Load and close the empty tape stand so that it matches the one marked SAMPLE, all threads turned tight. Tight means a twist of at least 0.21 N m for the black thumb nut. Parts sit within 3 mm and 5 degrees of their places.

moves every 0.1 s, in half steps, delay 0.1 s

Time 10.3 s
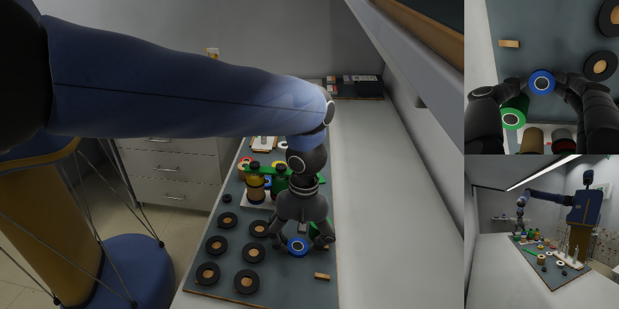C534 R528640355501600500403501525049t500461677i515530678m485535678e452508294

Ri500495500m500495500
Rt500503499i500499500m500495500
Rt500502499m500495500
Ri500501500m500494500
Rt500501500
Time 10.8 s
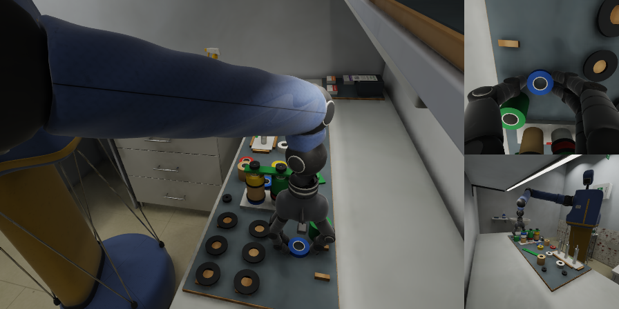C534 R528640355500600500403500525046t500460677i515528678m485530678e452508294

Rm500494500
Rt500504499i500497499m500497499
Rt500509498i500493498m500494498
Rt500513497i500490497m500491497
Rt500513497m500491498
R497490503i500493498
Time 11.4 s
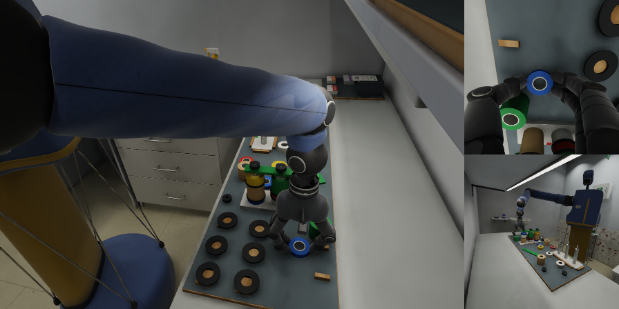C534 R528640355500600500403500525043t500461676i515525677m485528678e452508294

R495470504
R494440511
R487414519m500491498e489466494
R479404531e490460498
R474404544e495460504
